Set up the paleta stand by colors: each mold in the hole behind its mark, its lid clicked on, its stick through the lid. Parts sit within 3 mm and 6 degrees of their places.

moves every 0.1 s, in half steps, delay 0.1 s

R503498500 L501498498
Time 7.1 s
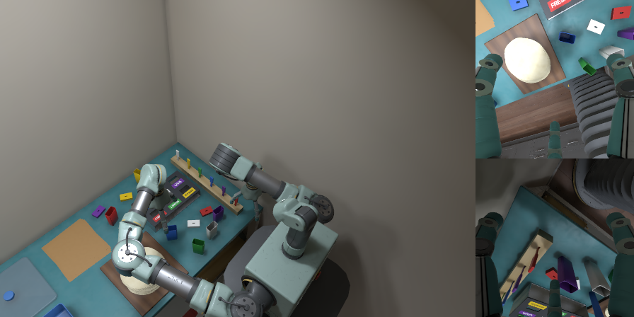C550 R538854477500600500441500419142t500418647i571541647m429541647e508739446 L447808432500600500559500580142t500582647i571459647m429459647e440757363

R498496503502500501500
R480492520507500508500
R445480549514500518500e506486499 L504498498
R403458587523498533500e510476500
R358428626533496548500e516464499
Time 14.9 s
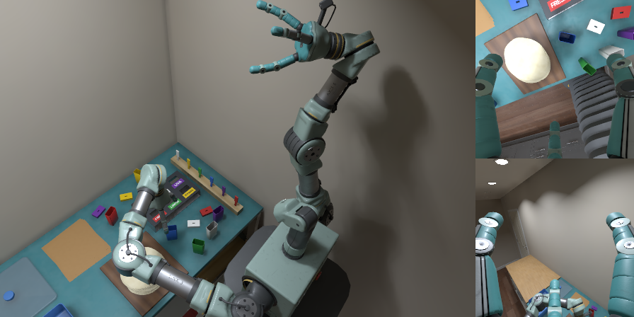C550 R525610428401484496487558581142t500418647i571541647m429541647e561683415 L447808432500600500559500580142t500582647i571459647m429459647e440758363

R568506510522564497500e501500483
R565504504518556499500e501500486
R559502502516550499500e500502487
R551502499513542500500e497502490
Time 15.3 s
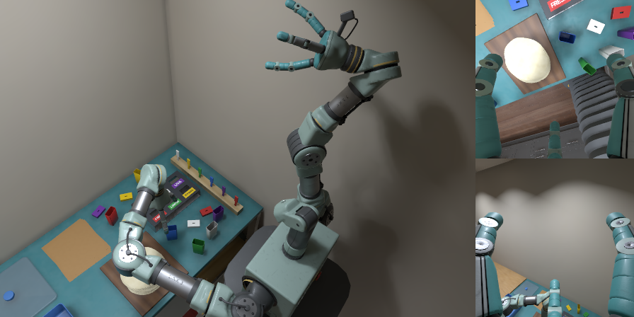C550 R534611430404484523512549586142t500418647i571541647m429541647e561683413 L447808432500600500559500580142t500582647i571459647m429459647e440757363

R542500497510532500500
R532500497507524500500
R522500497
hold
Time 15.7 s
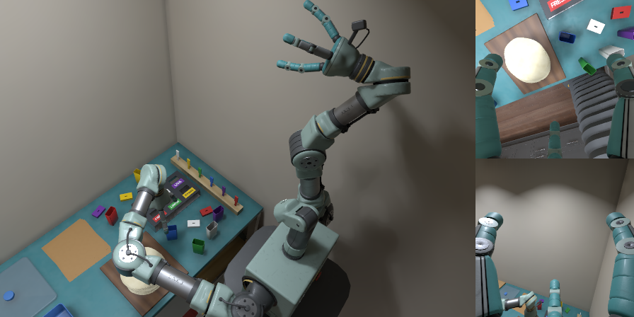C550 R540611431409482539528544585142t500418647i571541647m429541647e562683411 L447808432500600500559500580142t500582647i571459647m429459647e440758363

hold
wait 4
R503496500
hold
hold
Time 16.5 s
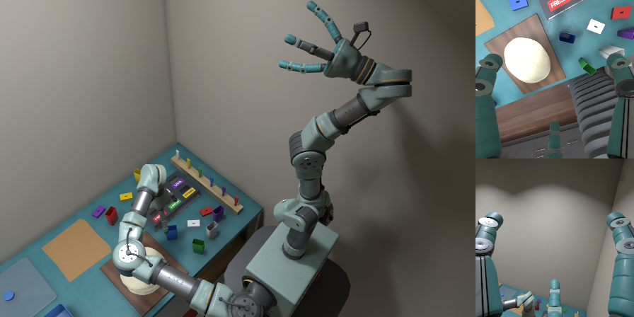C550 R541611431410482540529544585142t500418647i571541647m429541647e562683410 L447808432500600500559500580142t500582647i571459647m429459647e440758363

hold
hold
B500501496
B500504487
B500507475
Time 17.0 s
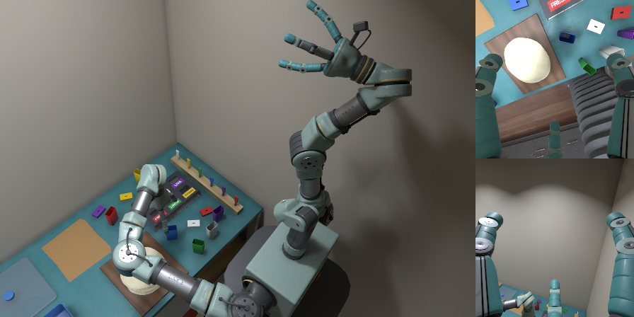C550 R541611431410482541530544585142t500418647i571541647m429541647e562683410 L447808433500600500560500580142t500582647i571459647m429459647e440758364

B499511463
B499514451
B499517441
B500519433
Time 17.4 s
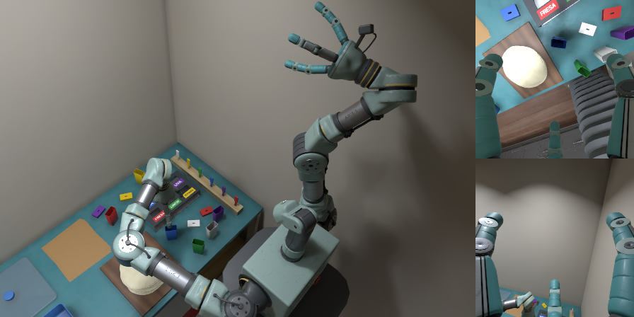C550 R545611430414482549537544582142t500418647i571541647m429541647e564683407 L451808440500600500567500574142t500582647i571459647m429459647e438758371

B500522426
B500523420
B500524417
B500524416
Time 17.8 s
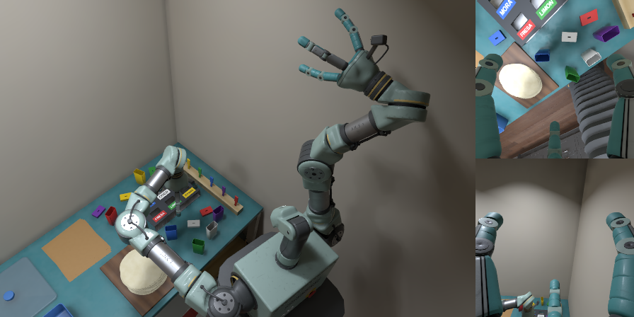C550 R553611426426482565553544573142t500418647i571541647m429541647e567683400 L463808455500600500581500559142t500582647i571459647m429459647e436758390

B500524417
B500523419
B500522424
B500521430
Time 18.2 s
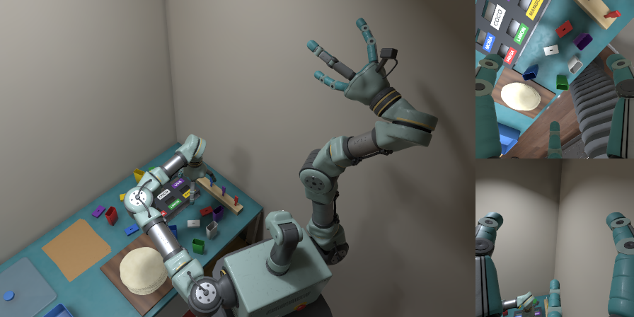C550 R560611419443482580568544558142t500418647i571541647m429541647e568683391 L480808469500600500592500539142t500582647i571459647m429459647e439758412

B500518438
B500515447
B499512458
B499509469
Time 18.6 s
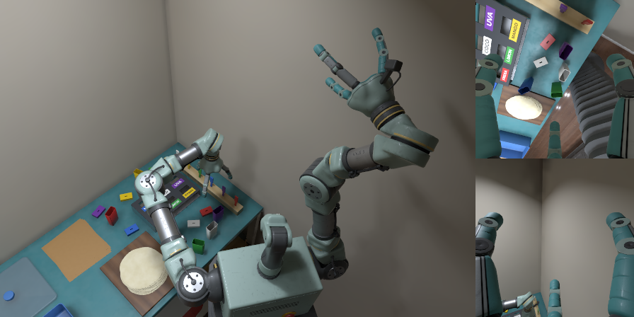C550 R565611413458482589578544545142t500418647i571541647m429541647e568683384 L495808476500600500598500522142t500582647i571459647m429459647e445758428

B500505482
hold
hold
hold
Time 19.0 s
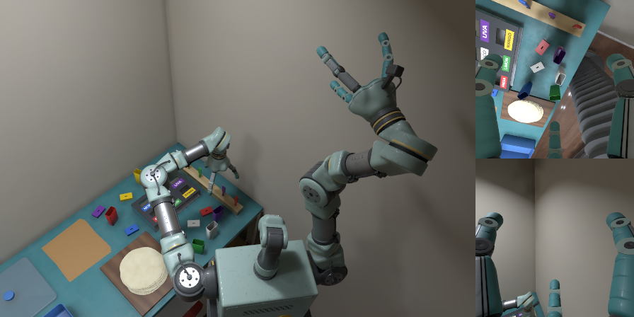C550 R566611411464482592580544540142t500418647i571541647m429541647e568683382 L500808478500600500599500516142t500582647i571459647m429459647e447757433

hold
hold
hold
R501500496 L500500497
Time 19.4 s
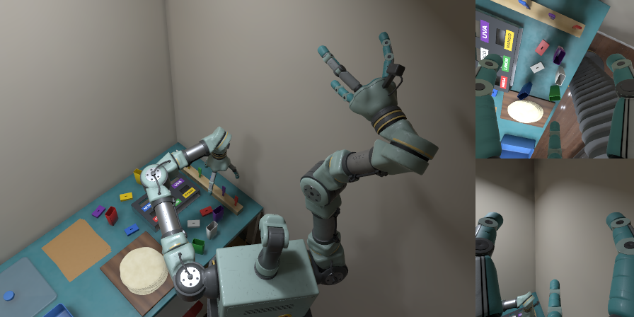C550 R567611412464482591580544540142t500418647i571541647m429541647e568683382 L501808478500600500599500516142t500582647i571459647m429459647e447758433

R501510496e500512507 L501508498e503512502
R501524498e500528507 L501524498e503528502
R501542498e498546506 L501542498e503546502
R501560498e491560508 L502558497e502560501
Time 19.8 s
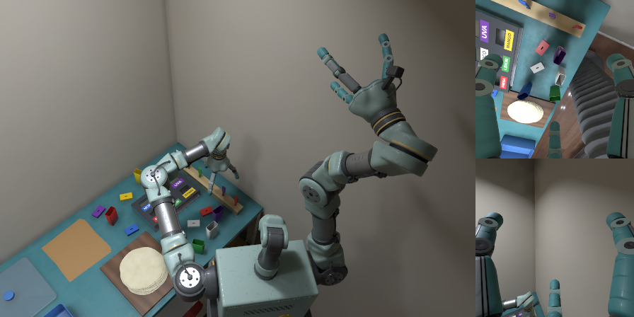C550 R567613411464482591580544540142t500418647i571541647m429541647e567686382 L500810478500600500599500516142t500582647i571459647m429459647e447761433

R502566497e488564509 L502564497e502566501
R501564496e491564508 L501562496e502564501
R502560494e495562506 L500560497e502562501
R502556494e501560506 L500554497e502558501
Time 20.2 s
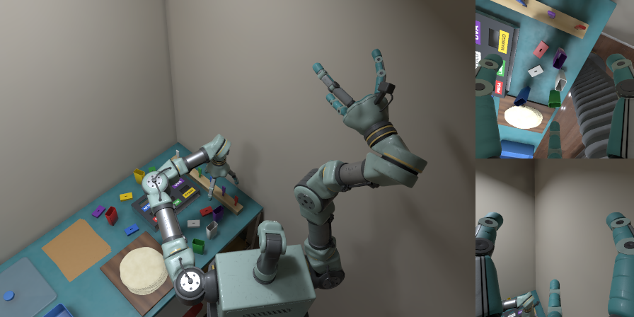C550 R566623412464482591580544540142t500418647i571541647m429541647e565695383 L500820478500600500599500516142t500582647i571459647m429459647e447771433

R504556495e501560506 L501554498e502558501
R504554495e504558505 L501554498e503558502
R502554497e504558505 L501552498e503558502
R502552497e504558505 L502552497e504556501
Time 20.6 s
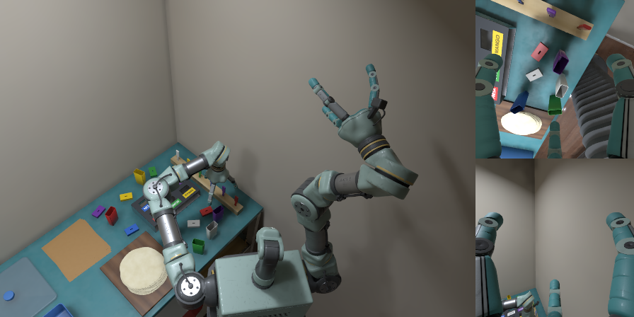C550 R567632412464482591580544540142t500418647i571541647m429541647e565702383 L500828478500600500599500516142t500582647i571459647m429459647e447778433

R502546497e513554503 L502544497e504552501
R502532497e516542502 L502530497e504538501
hold
hold
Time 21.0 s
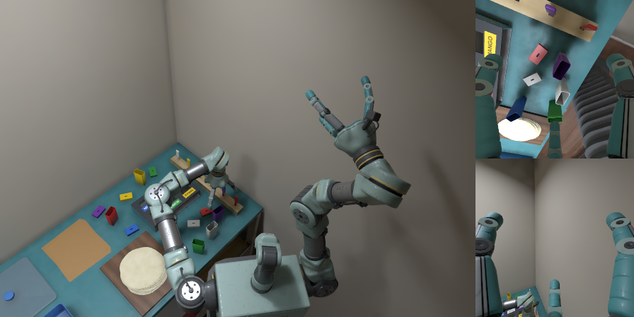C550 R567639412464482591580544540142t500418647i571541647m429541647e567711382 L500836478500600500599500516142t500582647i571459647m429459647e447786433

hold
L500500497
hold
hold
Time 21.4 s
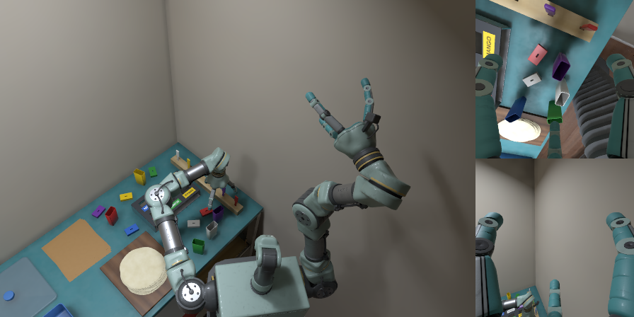C550 R567640411464482591580544540142t500418647i571541647m429541647e568712382 L501837478500600500599500516142t500582647i571459647m429459647e447786433

L495500486500496500500t500496500i496502500m504502500
L491498473500490500500t500488500i489506500m511506500
L481498453500482500500t500488500i490506500m510506500
L473498434500476500500t500490500i491506500m509506500
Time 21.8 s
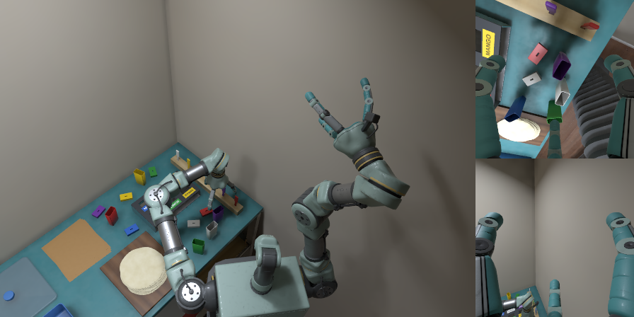C550 R567640412464482591580544540142t500418647i571541647m429541647e568712382 L500837476500600500598500519131t500574647i563463647m437463647e445787432

L463498414500468500500t500494500i491506500m509506500
L455498397500462500500t500495500i490505500m510506500
L451500384500456500500t500495500i490505500m510505500
L447504376500454500500t500494500i490505500m510505500
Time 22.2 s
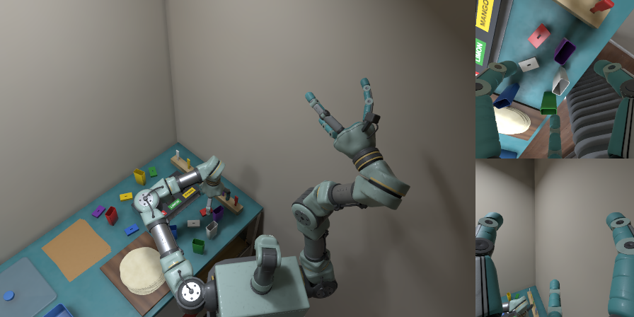C550 R567640412464482591580544540142t500418647i571541647m429541647e568712382 L494837463500600500594500535107t500565647i552470647m448470647e433789426

L446514373499452502500t500492500i490506500m510505500e420542443
L447524376499452502500t500492500i490506500m510506500
L452540385499454502500t500491500i490506500m510506500
L458554400499458502500t500492500i490506500m510506500
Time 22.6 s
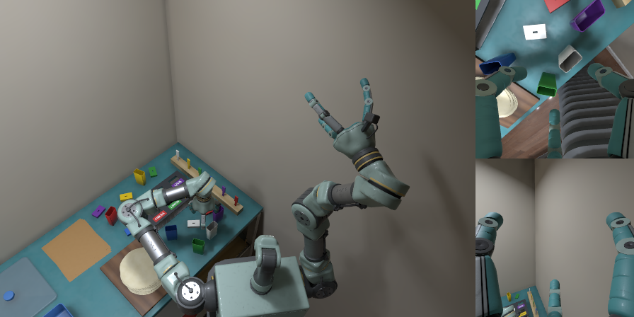C550 R566640411464482591580544540142t500418647i571541647m429541647e568712382 L487839446500600501584500555087t500557647i542476647m458476647e424794419

L470564424498466499500t500492500i489506500m511506500
L480566447498474499500t500489500i495503500m505503500
L490556470498484499500t500488500i495503500m505503500
L497542485500490500500t500488500
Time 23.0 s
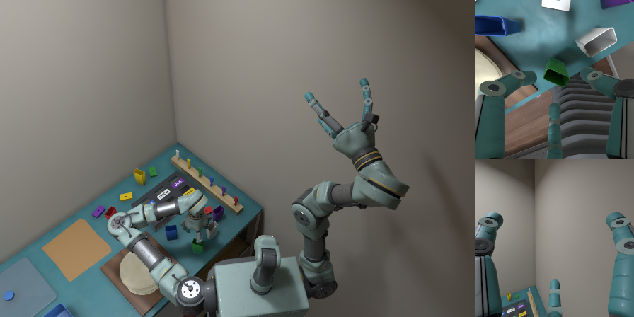C550 R566640411464482591580544540142t500418647i571541647m429541647e568712383 L481848433500600500571500571062t500546647i531482647m469482647e416803411

L500526493t500496499i493504498m507504498
L502512497t500487496i482511493m518511493
Lt500496499i496502499m504502499
R504498495 Lt500499501i506497502m494497502
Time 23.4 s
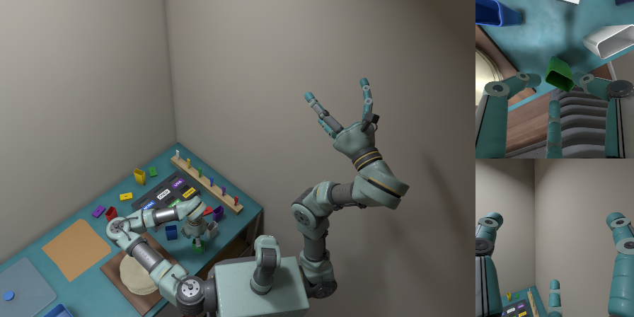C550 R566640412464482591580544540142t500418647i571541647m429541647e568712383 L480854431500600500568500574034t500531645i519489644m481489644e415807409

Lt500503502
hold
hold
hold
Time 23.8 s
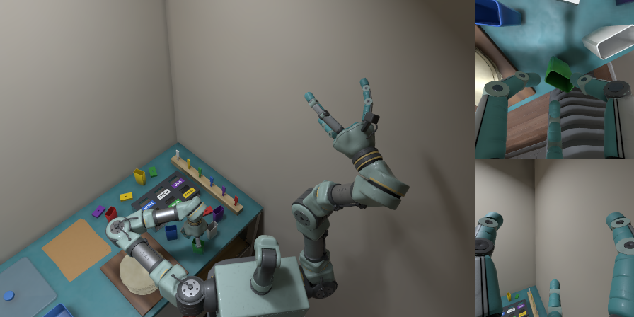C550 R566640412464482591580544540142t500418647i571541647m429541647e568712382 L480854431500600500568500574049t500532647i528484647m472484647e415807409

L504496498
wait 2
L504506498
L504520498499500502500
L504534498
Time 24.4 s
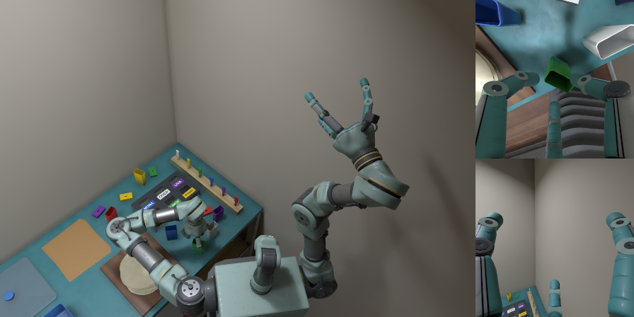C550 R566640411464482591580544540142t500418647i571541647m429541647e568712382 L480854431500600500568499574049t500532647i528484647m472484647e415808410

L504542498
L502542497
L501538498t500496500i496502500m504502500
L502528497t500495500i495503500m505503500
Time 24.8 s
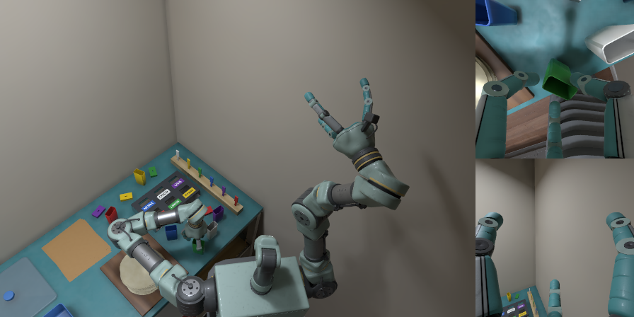C550 R566640412464482591580544540142t500418647i571541647m429541647e568712382 L481860431500600500568500574049t500532647i528484647m472484647e415811410

L501518498t500495500
Lt500495500i495503500m505503500
Lt500495500i495503500m505503500
Lt500495500i495503500m505503500
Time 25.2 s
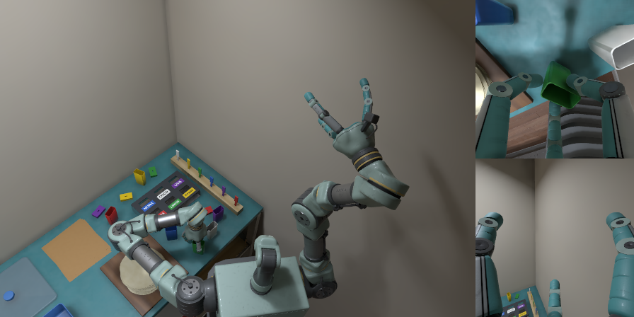C550 R566640411464482591580544540142t500418647i571541647m429541647e568712382 L480864431500600500568500574037t500526647i523487647m477487647e415813409

Lt500495500i495503500m505503500
Lt500498499i497502499m503502499
Lt500494497i491505496m509505496
Lt500489495i486508492m514508492
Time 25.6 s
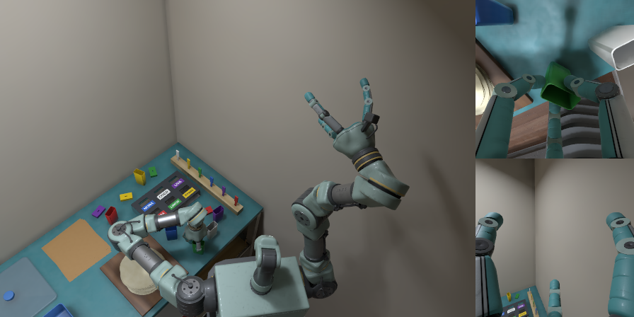C550 R566640411464482591580544540142t500418647i571541647m429541647e568712382 L480864431500600500568500574030t500523647i520489647m480488647e415813409

Lt500487495i485508492m516509492
L502490497t500488495
L502478497i487507494m514509493
L502456501502496501500m514510493
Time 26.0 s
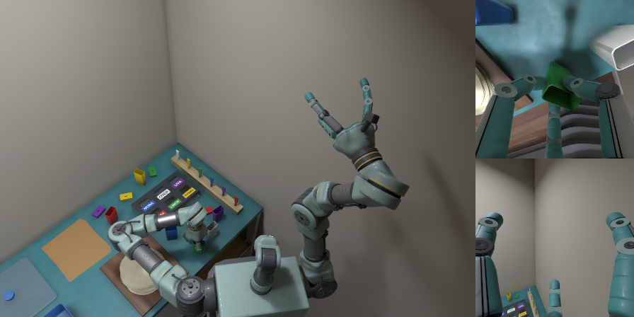C550 R566640412464482591580544540142t500418647i571541647m429541647e568712382 L480864431500600500568500574027t500522646i518490646m482489646e415813409

L498434506504488501500
L488416519506478502500
L475404536510466503500
L458406561513454503500
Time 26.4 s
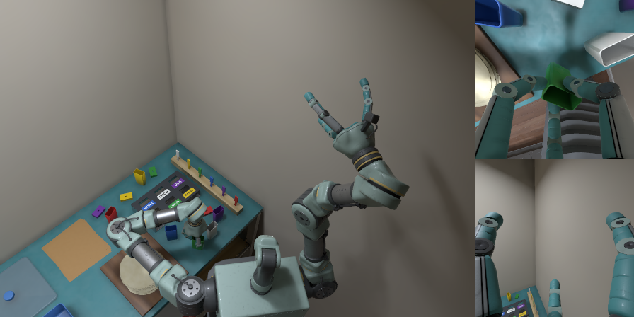C550 R566640412464482591580544540142t500418647i571541647m429541647e568712382 L479852434499600503561499580027t500522646i518490646m482489646e415806409

L443416585517444501500
L429434602520436500500i488507494m513511492
L421454613523432500500
L417470618524430498500e490496493
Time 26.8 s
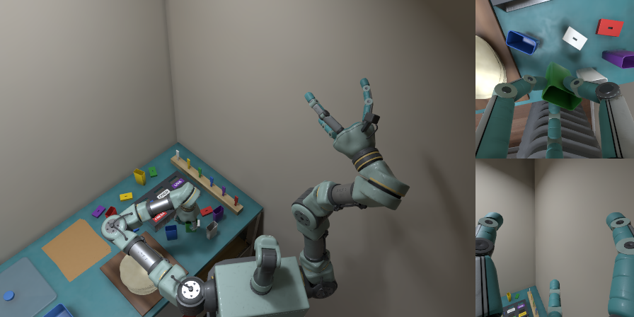C550 R566640411464482591580544540142t500418647i571541647m429541647e568712382 L470842446497599510537492593027t500522646i518490646m481489646e413800408

L416484619525430497500e498512496
L417496618524432495500
L421506613525436494500
L429514602522442494500
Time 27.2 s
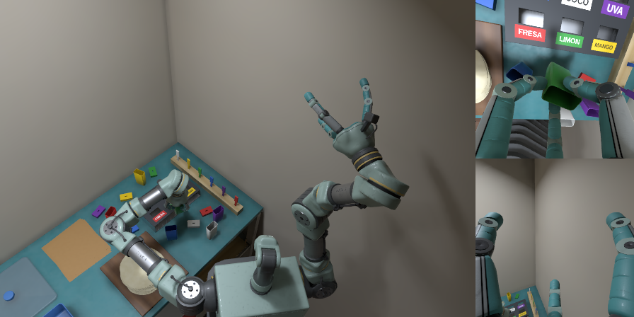C550 R566640412464482591580544540142t500418647i571541647m429541647e568712382 L455840468493597521496478598027t500522646i517490646m481489646e412801407

L441522583520452493500
L457528563516462495500e503522502
L474530538512474497500
L487524520
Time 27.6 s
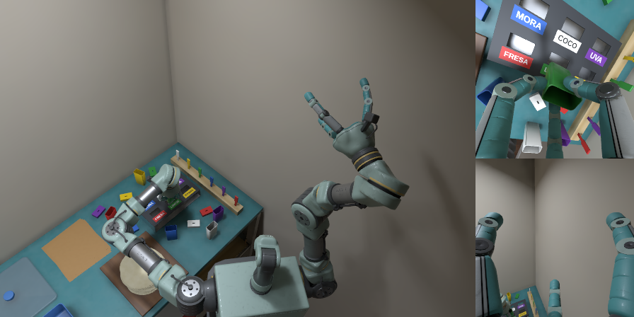C550 R566640412464482591580544540142t500418647i571541647m429541647e568712382 L446844479490595528473470591027t500522646i517490646m481489646e413804407

Lt500488495m512512493
L502504501503498500500
L503500500
hold
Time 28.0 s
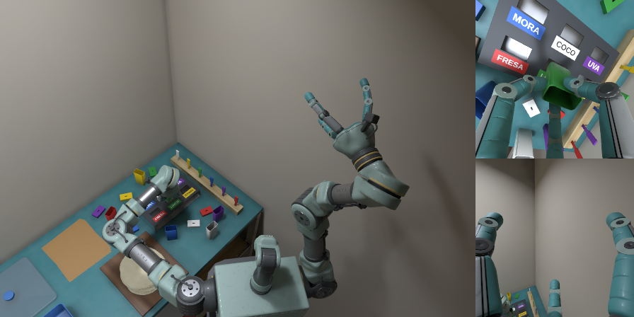C550 R566640411464482591580544540142t500418647i571541647m429541647e568712382 L446846481490595530470469590027t500522646i517490646m481490646e413806407

hold
L501504496503502500500
L501510496506506499500
L501516496
L500518497i490507495
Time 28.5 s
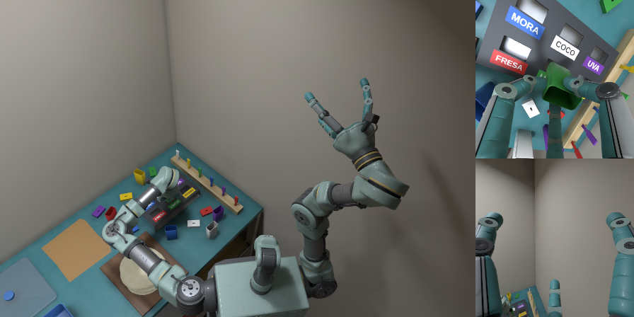C550 R566640412464482591580544540142t500418647i571541647m429541647e568712382 L446847481490595531471468590027t500522646i517490646m481490646e412807406

L501516498
L501510498
L503504492
L503500490
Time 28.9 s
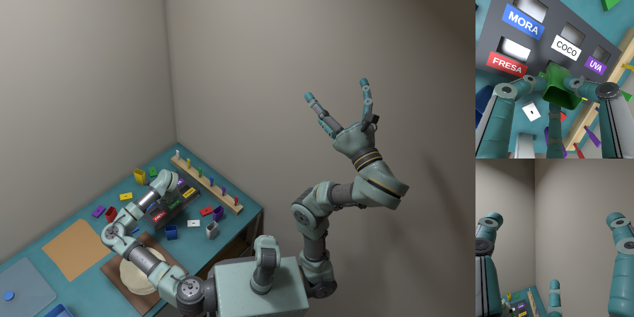C550 R566640411464482591580544540142t500418647i571541647m429541647e568712382 L445850481491594532472466590027t500522646i517490646m481490646e412809405

L503498490498500499500
L500498497494500498500
L498502509485500493500
L496506522476500492500
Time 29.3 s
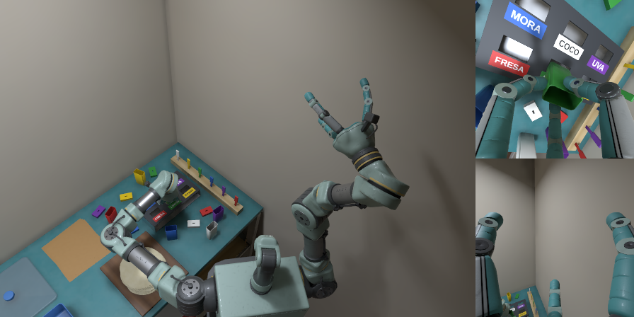C550 R566640411464482591580544540142t500418647i571541647m429541647e568712382 L445851479491594532472467590027t500522646i517490646m481490646e411809404

L494514528467500490500
L493520532464500488500
L494528528466500489500
L496536522470500490500
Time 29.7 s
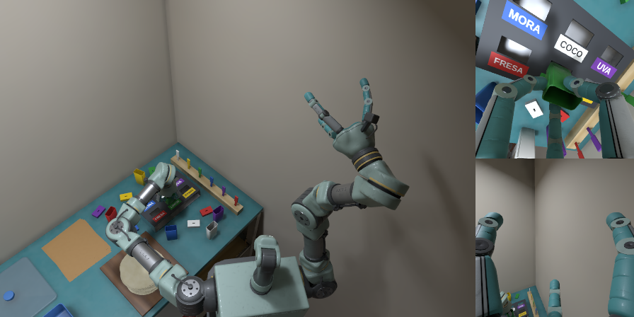C550 R566640412464482591580544540142t500418647i571541647m429541647e568712382 L444853483496598517471482594027t500522646i517490646m481490646e416807411

L497540513480500493500
L500540507
L500534503496500499500
L500524500i491507495m513512492
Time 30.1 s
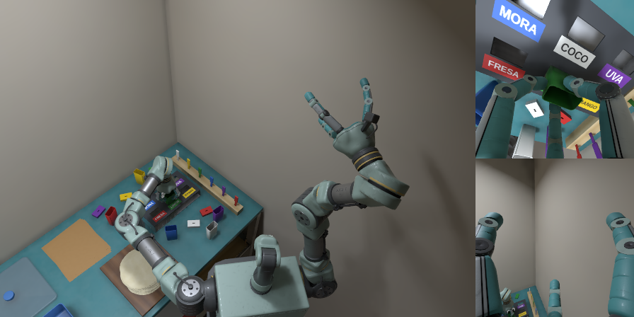C550 R566640412464482591580544540142t500418647i571541647m429541647e568712382 L443860486502600503470497595027t500522646i517490646m481490646e422808417

hold
hold
hold
hold
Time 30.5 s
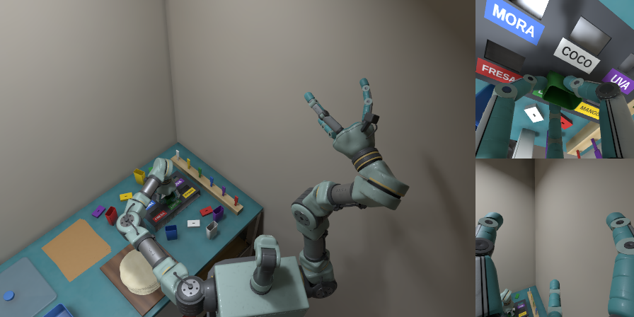C550 R566640411464482591580544540142t500418647i571541647m429541647e568712382 L443863486501600503470498595027t500523646i517491646m481490646e422809417

Lt500490496i493505497m510509495
Lt500497499i498502499m503503499
Lt500501500i501500500m499500500
Lt500502500i502499500m498499500
Lt500503500i503498500m497499500
Lt500503500i503498500m497499500
hold
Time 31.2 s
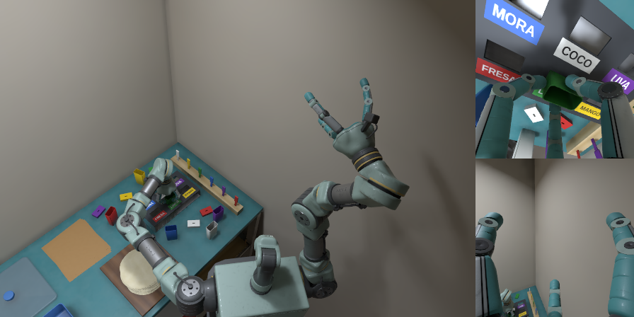C550 R566640412464482591580544540142t500418647i571541647m429541647e568712382 L443863486501600503470497595034t500527647i521489646m478488647e422809417

Li503498500m498498500
L502494497
L502484497
L502468497i501499501
L505450491500504500500
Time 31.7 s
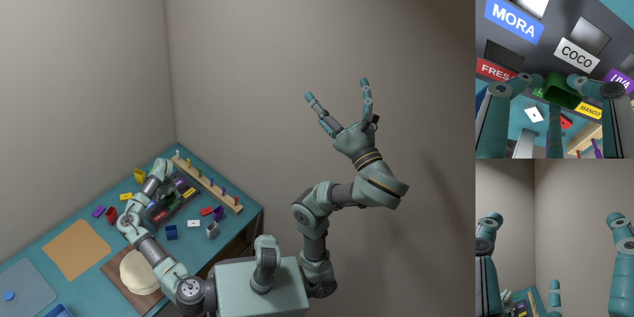C550 R566640412464482591580544540142t500418647i571541647m429541647e568712382 L443862486501600503470497595039t500528647i523487646m476486647e422809417

L507436478500512500500t500504500i504497501m497498500
L510440447499524502500t500505500i504497500m496497500
L513452414499538502500m497498500
L517468382498550503500
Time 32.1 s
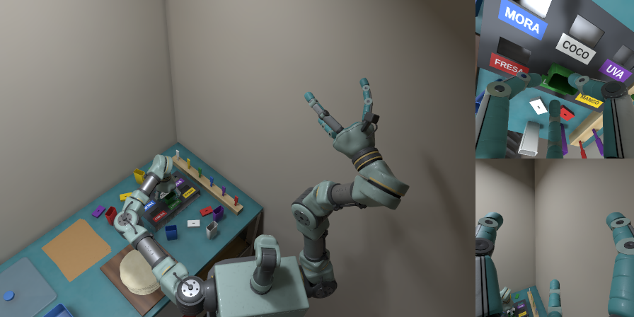C550 R566640412464482591580544540142t500418647i571541647m429541647e568712382 L444853482501600503477497597047t500532647i527484647m473484647e418803413

L520482366498556503500
L519490363496558502500
L520496369496556502500e449504428
L518502388496548502500
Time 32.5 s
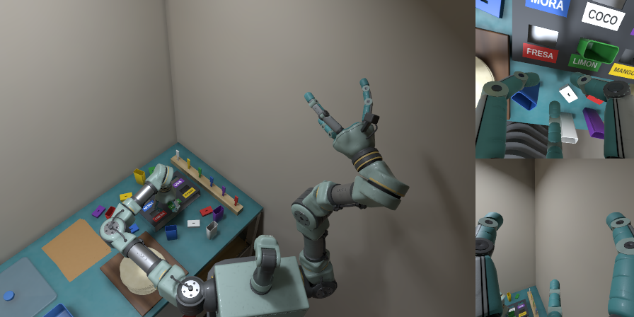C550 R566640411464482591580544540142t500418647i571541647m429541647e568712382 L446851465500600502502498600049t500533647i528484647m472484647e410802404

L516508404497540500500
L512512431497530500500
L508514453497520500500
L507510475497512500500
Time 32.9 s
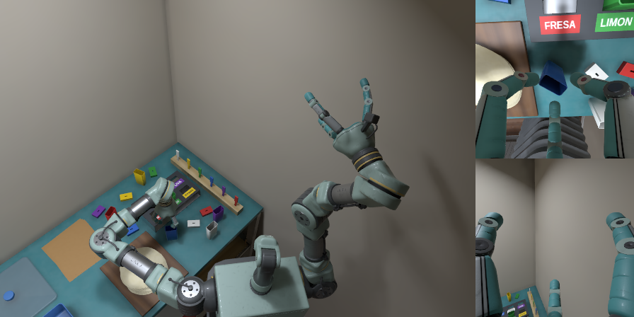C550 R566640411464482591580544540142t500418647i571541647m429541647e568712383 L449852449500600501526499597049t500533647i528484647m472484647e405803395

hold
hold
hold
L501498498
